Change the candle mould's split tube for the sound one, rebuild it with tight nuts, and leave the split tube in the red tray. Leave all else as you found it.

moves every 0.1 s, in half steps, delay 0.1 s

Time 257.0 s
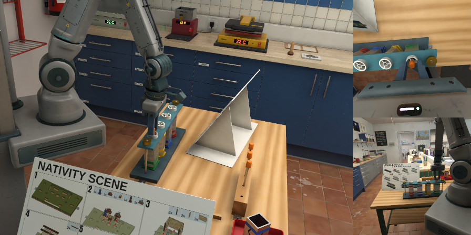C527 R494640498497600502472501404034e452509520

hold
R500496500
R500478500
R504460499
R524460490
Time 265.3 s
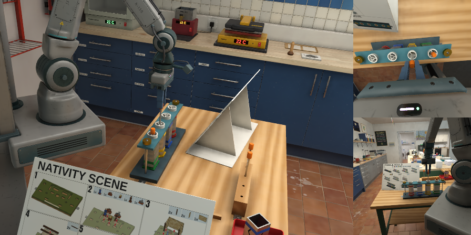C527 R500627517500600500472500404014e439505523

R500546500
R499536502
R500530500
R500516500
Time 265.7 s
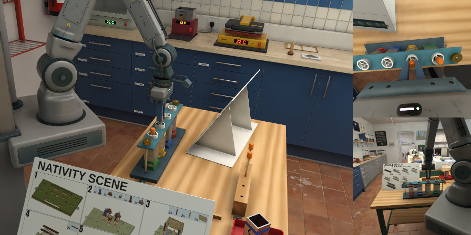C527 R500638517500600500472500404014e449509527

hold
hold
hold
R500502500500500500520
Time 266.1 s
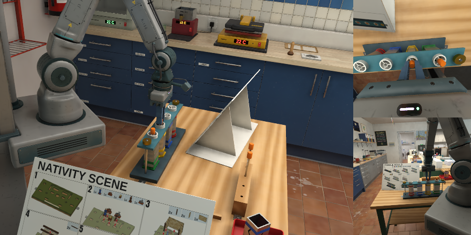C527 R500640517500600500472500404014e451509528

hold
hold
hold
R500488500
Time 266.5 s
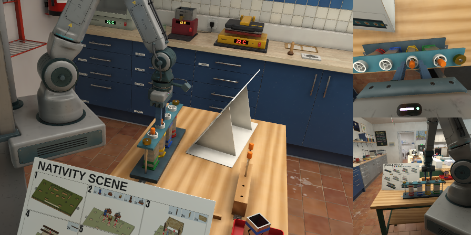C527 R500641517500600500472500404034e451510528

R500466500
R513454491
R537456479
R565466466
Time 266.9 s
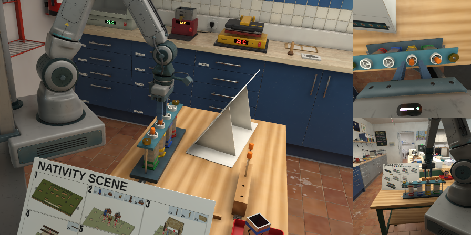C527 R502634516500600500472500404034e447508526

R587476453
R596484445
R598486444
R600488446
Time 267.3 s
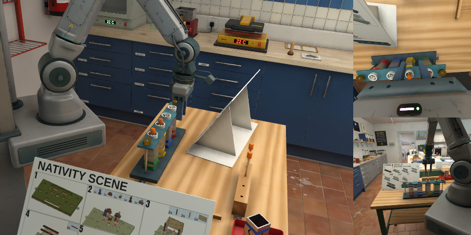C527 R520629506500600500472500404034e455511525

R600490446
R600494444
R600498444
R600502444
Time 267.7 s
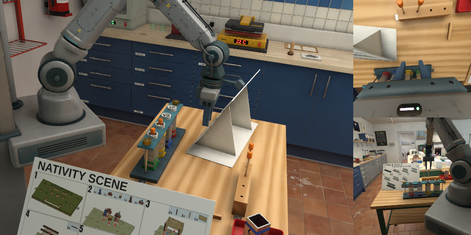C527 R544627493499600500472500404034e475523521

R600506444e575568475
R598516446
R595526449
R581532456
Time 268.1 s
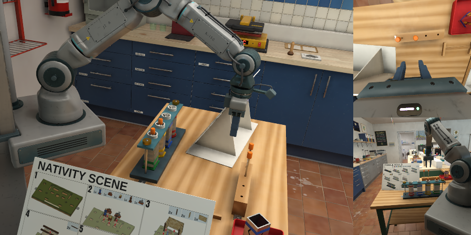C527 R563629482499600500472500404034e487534517

R561528467
R536520481
R515508492
hold
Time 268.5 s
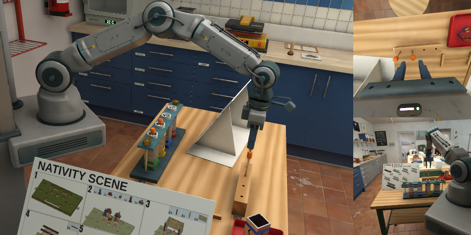C527 R574634476499600500472500404034e497548510

hold
hold
hold
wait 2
R501522498
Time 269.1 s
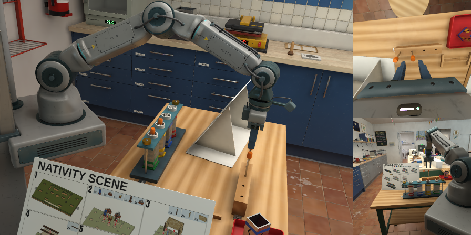C527 R574634476500600500472500404034e497549510

R499544496
R499552496
R501542498
R500526500
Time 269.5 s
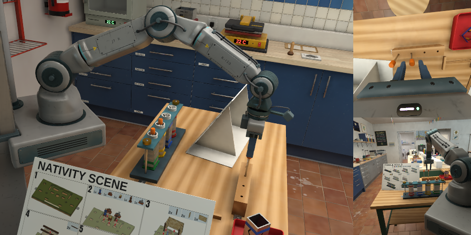C527 R574644475500600500472500404034e499552509

hold
hold
R499498502500500500475
R499500502
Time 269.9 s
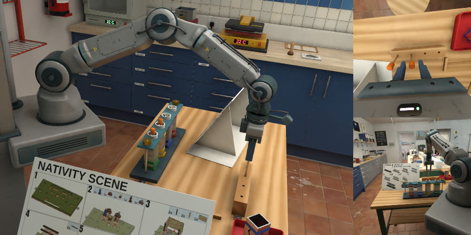C527 R574645475500600500472500404032e499553509

hold
hold
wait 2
R500482500500500500490
R500460500
